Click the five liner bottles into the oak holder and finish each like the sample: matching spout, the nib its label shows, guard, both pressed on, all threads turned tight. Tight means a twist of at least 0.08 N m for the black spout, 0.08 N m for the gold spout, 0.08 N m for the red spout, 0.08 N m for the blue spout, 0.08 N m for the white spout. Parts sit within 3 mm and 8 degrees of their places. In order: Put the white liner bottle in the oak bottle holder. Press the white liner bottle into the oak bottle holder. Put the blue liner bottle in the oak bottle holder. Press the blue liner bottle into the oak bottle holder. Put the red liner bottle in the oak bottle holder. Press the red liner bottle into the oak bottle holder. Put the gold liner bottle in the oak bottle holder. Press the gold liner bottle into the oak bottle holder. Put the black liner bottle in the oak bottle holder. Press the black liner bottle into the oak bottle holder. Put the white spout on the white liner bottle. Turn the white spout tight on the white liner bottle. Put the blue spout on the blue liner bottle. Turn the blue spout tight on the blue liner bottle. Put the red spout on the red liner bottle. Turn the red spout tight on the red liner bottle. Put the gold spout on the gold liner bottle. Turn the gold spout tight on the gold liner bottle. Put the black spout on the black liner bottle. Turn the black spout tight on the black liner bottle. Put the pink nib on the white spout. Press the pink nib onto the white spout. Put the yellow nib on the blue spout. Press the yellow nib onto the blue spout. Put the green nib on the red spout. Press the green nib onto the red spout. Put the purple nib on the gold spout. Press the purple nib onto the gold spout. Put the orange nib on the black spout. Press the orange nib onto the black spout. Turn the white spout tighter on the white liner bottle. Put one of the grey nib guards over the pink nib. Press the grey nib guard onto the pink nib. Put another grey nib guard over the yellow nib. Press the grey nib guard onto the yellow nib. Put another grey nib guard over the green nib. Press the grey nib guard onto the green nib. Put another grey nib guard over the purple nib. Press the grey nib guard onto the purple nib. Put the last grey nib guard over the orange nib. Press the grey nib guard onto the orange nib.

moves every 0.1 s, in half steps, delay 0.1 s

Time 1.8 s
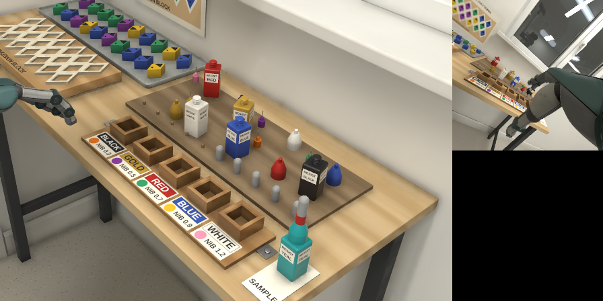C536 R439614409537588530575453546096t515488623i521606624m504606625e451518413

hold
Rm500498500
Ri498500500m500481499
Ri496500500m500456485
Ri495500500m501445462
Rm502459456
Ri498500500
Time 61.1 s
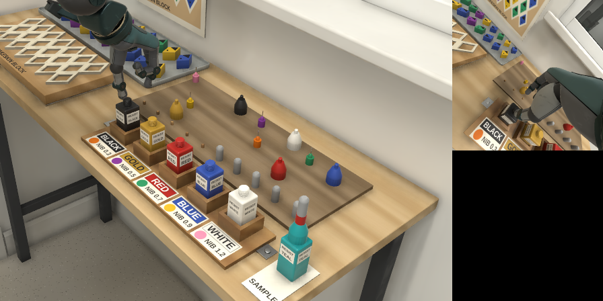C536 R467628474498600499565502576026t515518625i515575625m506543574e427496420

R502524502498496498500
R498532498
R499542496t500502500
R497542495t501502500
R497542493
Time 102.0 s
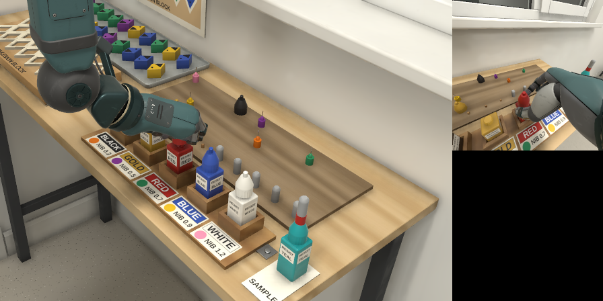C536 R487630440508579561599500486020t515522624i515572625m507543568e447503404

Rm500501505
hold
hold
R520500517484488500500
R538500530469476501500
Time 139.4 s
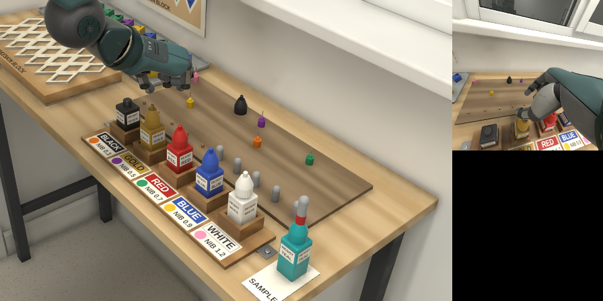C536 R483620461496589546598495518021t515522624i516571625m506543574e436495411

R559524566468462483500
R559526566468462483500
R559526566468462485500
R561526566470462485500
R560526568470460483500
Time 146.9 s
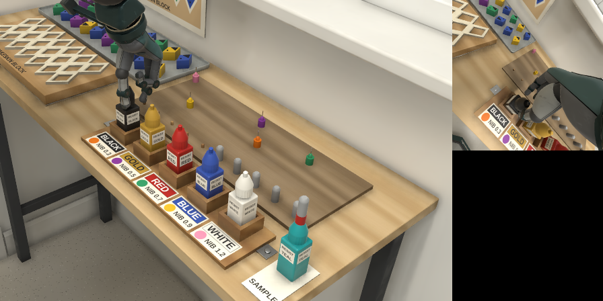C536 R464633472484597480561526575024t508518624i516572625m506543574e428500423

R513498534500498500500t508504500
R531498525500502500500t505508499
R538498506500506500500t501510499
R537500485500508500500t495511499
R523500469500506500500t492507499
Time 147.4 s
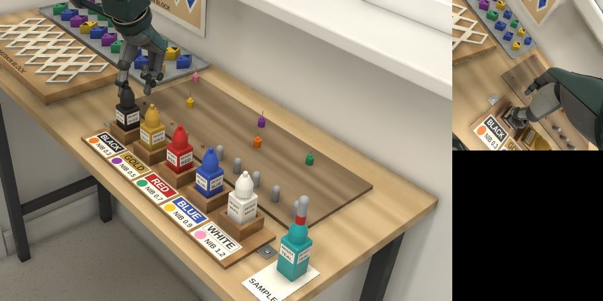C536 R468632478483596480561526575022t527521624i516572625m506543574e430503423

R506504458500504500500t490501500
R483504465t489495501
R467504477500498500500t492490502
R460502496500494498500t496488502
R464502513500492500500t502489502
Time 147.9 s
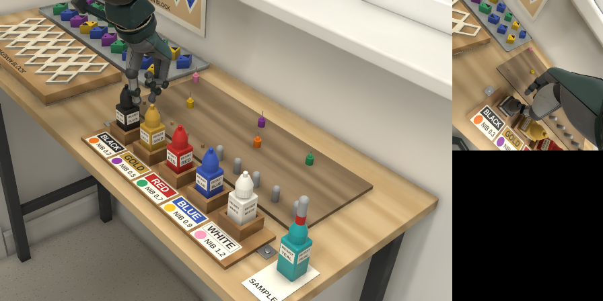C536 R467633471483597480563526573015t508527623i516572625m506543574e430500422

R479500529500492500500t506493502
R496500538t508498501
R515500533t507504500
R531500521500504500500t505509500
R538498502502506500500t501511499
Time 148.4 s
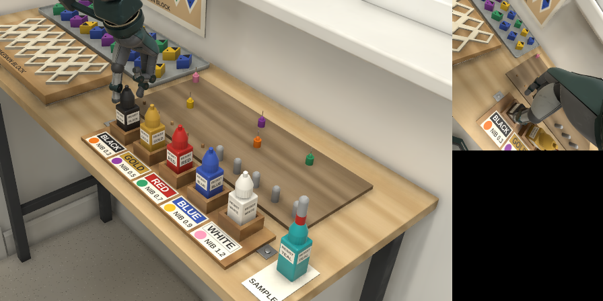C536 R465633477484596479559526576031t519511625i516572625m506543574e429503424

R537500483500506500500t495512499
R521502467500506500500t492508499
R506502458t485505500
R488504462t478500500
R473506467501492496500t472494502
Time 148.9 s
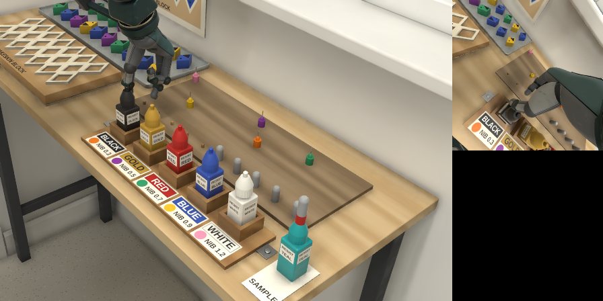C536 R470632474483597481564526573009t537533621i516572625m506543574e431501421

R462506470505470483500t471486503
R456506467507448467500t470479504
R456508469506438458500t467470504
R458510471505440454500t466459505
R462514472506442450500t463449505
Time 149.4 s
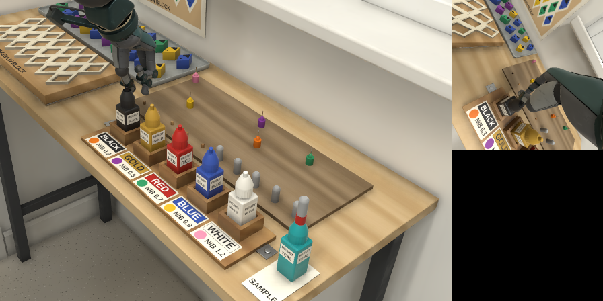C536 R466630472514598484539510591000t528555615i516572625m506543574e427496421

R510496485501510508500t464448505i500494500 B500500500
Rt467444504
R516498476504516517500t469450501
Rt505496501
R503498496t520518504
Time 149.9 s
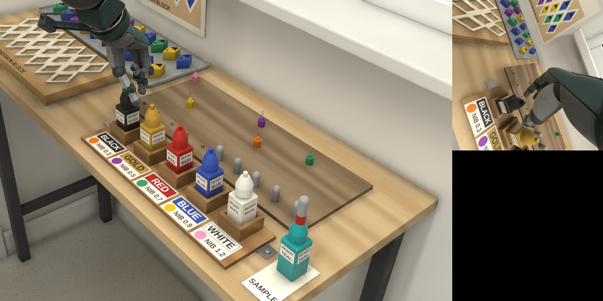C536 R468629468514598484539509591035t491505621i516566625m506543574e427496420

R491502519500498498500t522521504i499500500
R489506521t514514501
R503502494t507507500
R518502472502504500500t505506499
R518504476500506500500t504504499
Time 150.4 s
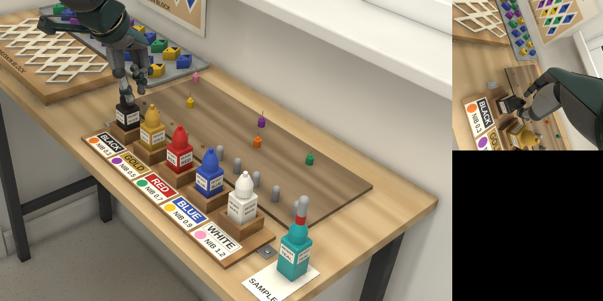C536 R467630470515598485538509592014t514525625i515567625m506543574e428496420

R507504491500504500500t501501500
R503500496500502500500
R503498494
hold
hold
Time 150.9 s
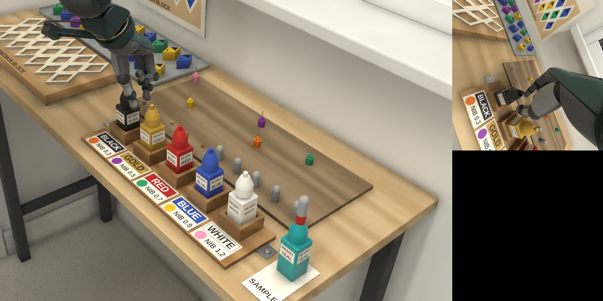C536 R469630467514598484541509591013t515527624i515567625m506543574e428496419

hold
R490500497501494496500
R481502493502486490500
R476504496500480484500
R478504501501476480500
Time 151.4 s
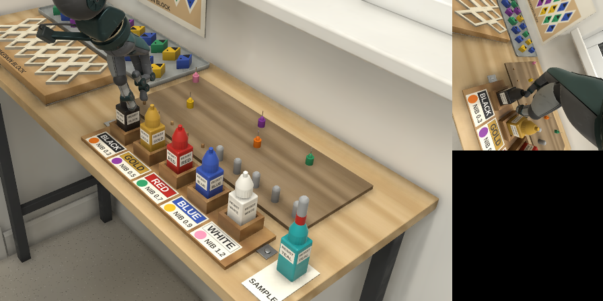C536 R466631467520597486535506593013t515527624i515567625m506543574e427496420

R481504503501474478500
R483506504501476478500
R484506502501478480500
R486504500500482484500i501497500
R490502498500490490500i501496499
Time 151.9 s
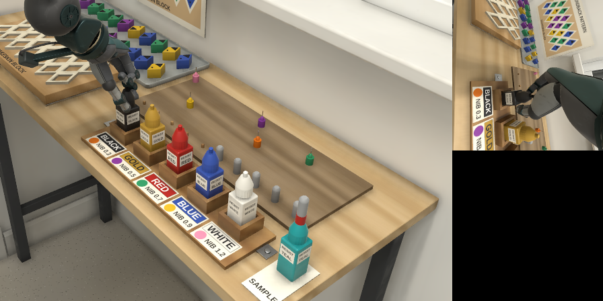C536 R463632468541591494515500599014t515527624i514570626m506543574e426497423

Ri501494499
hold
Ri501493499
Rt500505500i501495499
R498500500i501496499
R500498502t500505500i501497499
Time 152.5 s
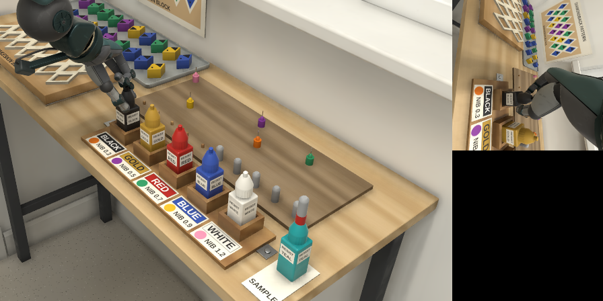C536 R463632468544590495512500599012t515529625i515570626m506543574e426498423

Rt499505500
R500498500501504504500
R504498501505524523500t501505498i501492498
R508496501510548542500t502515494i502481495m500500497
R510496500519566549500t504525489i504472490
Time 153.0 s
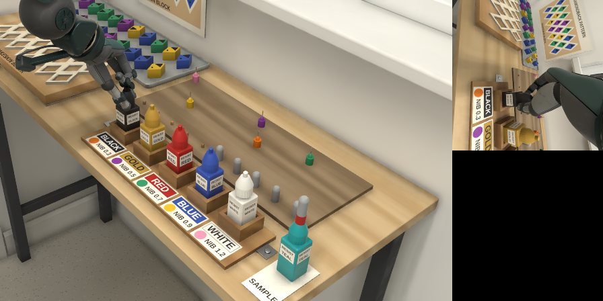C536 R463632468532594492524500597008t515533625i515569625m506543574e426497422

R510496498527576551500t504527488i504472489m500500497
R509496495533578548500i504473490m500500497
R507498493538578542500t507526489m500500497
R506498489545576535500t510526489i505475491m500500497
R504500486552574530500t512526489m500500497
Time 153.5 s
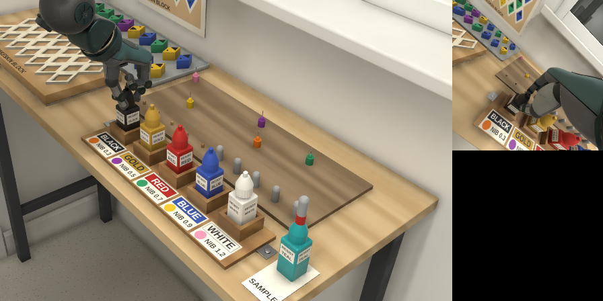C536 R464632468488597520585499553003t509536623i516564625m506544569e430497419

R500502490557564525500
R497502493556552517500t513524490i500476490m500500497
R498500498537530510500
R502498500t516520492i499474489m500500497
Rt510521492m500501498
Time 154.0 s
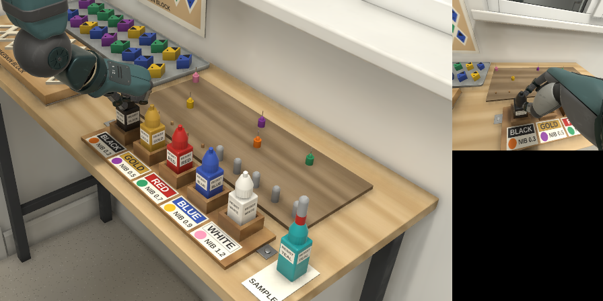C536 R463632467490581557599501517000t508540621i518563625m506544565e433503421

hold
Rt507517494i502482493
R501496506t503505498i500494498
Rt501498500i500501500m500499501
Rt502496500i501503500
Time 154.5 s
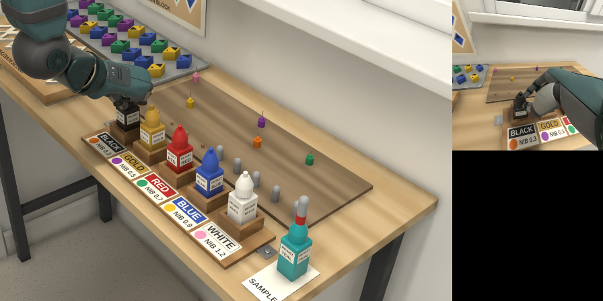C536 R463632467490581557599501516000t506539621i516563625m506544563e433503421

R501496504t502495500i501504500
R501496504t506485502i500509500m500500505
R499492504t509491503i499502500m500500506
R501474506500498498500t510493502i499496500
R505458509496496497500t504501501m500500503
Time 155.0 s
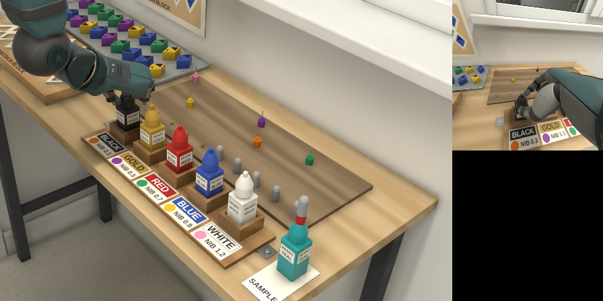C536 R464629468490581558599500517014t514526624i516568625m506543569e432501420

R512460524493490495500i499496500m500500502
R522472542487484492500i499499500m500500502
R535490564481478489500m500500502
R540506579476472486500m500500502
R546516586474468486500m500500502
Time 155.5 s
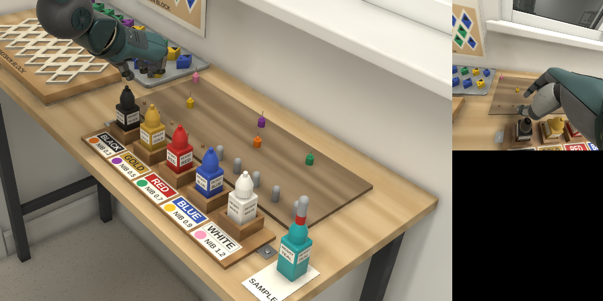C536 R471624480489589544594496534011t515528624i515565625m506543572e430498420

R547520588474466484500m500500502
R547522590474466484500
R547524588476466484500
R547524588476466484500
R545524588478466485500
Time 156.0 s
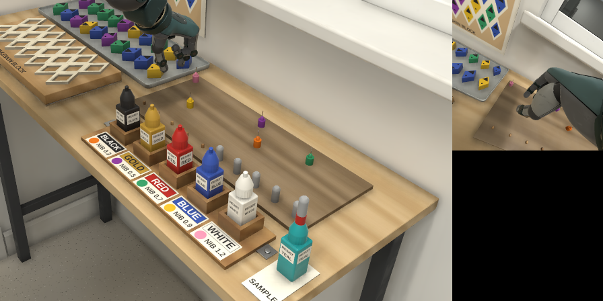C536 R483630503492598517578495562011t515528624i515565625m506543574e432514428

R544524586478466486500
R539526577480470487500
R531526559487476490500
R520524540493484493500
R509514520497492495500
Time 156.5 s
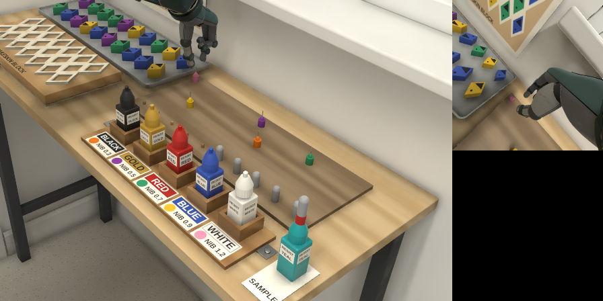C536 R493637520499600500560500580011t515528624i515565625m506543574e433539434

R503504507
hold
hold
R495522507500500500500
R492542513500498500500
R492550511
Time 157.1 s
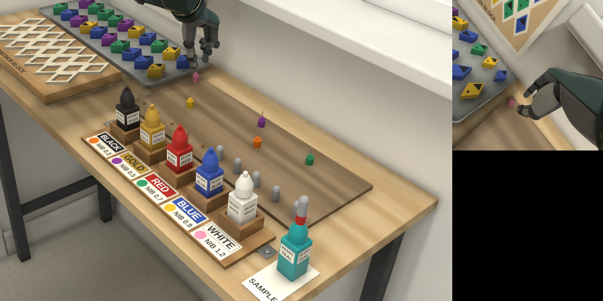C536 R492640522500600500559500581011t515528624i515565625m506543574e433546435

R497542506t500504500i500496500
R498528502
R500512502t500504500i500496500
Rt500503500i500496500
Rt500503500i500496500
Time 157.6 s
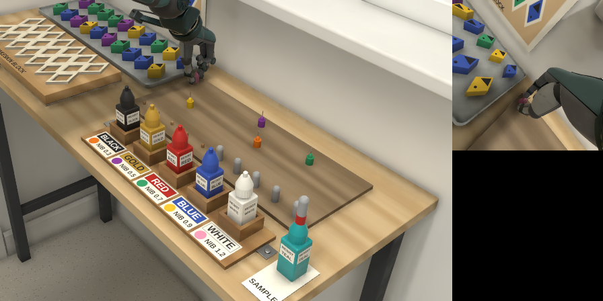C536 R492648524500600500558500581005t515532624i516561625m506543574e432554435

Rt500503500i501496500
Rt500501500i500499500
R501500496t501504499i501495498m500500499
R503492480500502500500t501507498i501492497m500500497
R508482459500504500500
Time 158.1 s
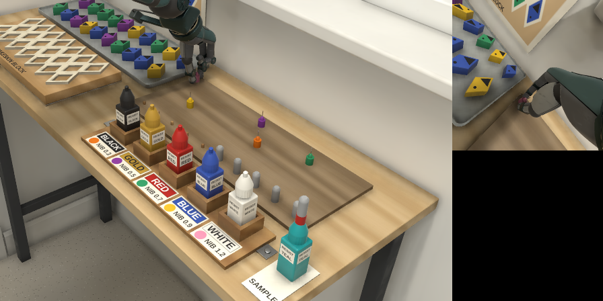C536 R492648523500600500559500581003t515533624i516559625m506543574e433551435

R515474429500508500500t500508498m500500497
R519472404500512500500t500506498i501494498m500500497
R522468386500514500500t500504499i501497499m500500497
R522468380498516502500t500505499i501496499m500500497
R525468376498516502500i500495499m500500497
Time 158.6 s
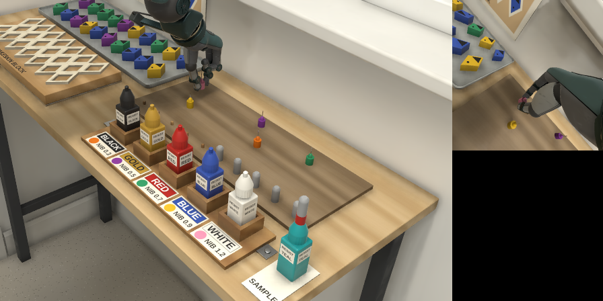C536 R496641500501600501566499575002t515534624i516558625m506544569e438524427

R525470376498516502500t500506498i500494498m500500497
R527470377498518500500t501507498i501493498
R527468377498518500500i501493498m500501498
R527468375498520502500m500501498
R527470375500522502500m500501498
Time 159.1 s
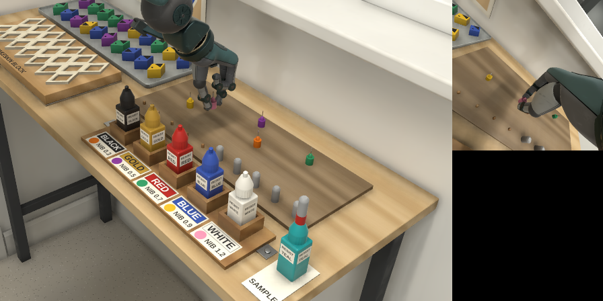C536 R502632468501600500577499563002t516534624i516558625m507544565e443506413

R527470375500522500500
R527468375498522500500
R527468375498522502500
R527470377498522502500
R526472381498522500500
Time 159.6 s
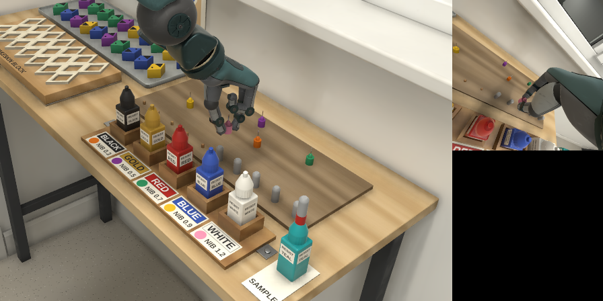C536 R508624435500600500589500546003t516534624i516558625m507545564e445494396

R525476389500522500500
R520486410500518500500
R514496433498512500500
R510502463498506500500t500506498i501494498m500500499
Rt500504499i501497499m500500501
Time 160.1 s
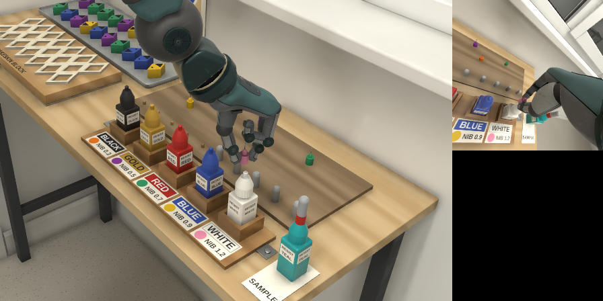C536 R513620412500600500595500531003t516534624i516558625m507545564e446490386

Rt500503499m500499502
Rm500499503
Rm500499503
hold
R500502500502502502500
